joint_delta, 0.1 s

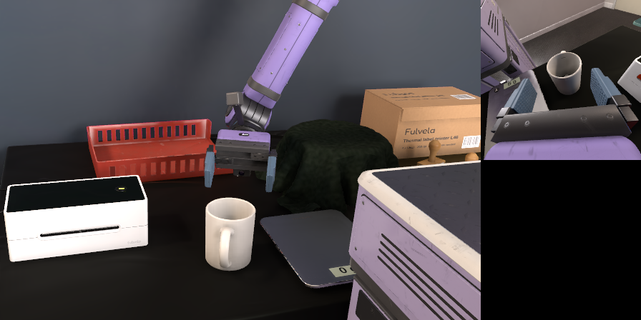R joints -22 70 23 96 41 68 28, 542 385 112, -88 38 -29, 40 92 -1, 94. Camera -238 666 485, 87 -31 -38, -32 -95 6

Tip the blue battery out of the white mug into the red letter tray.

R496507501499502493497500
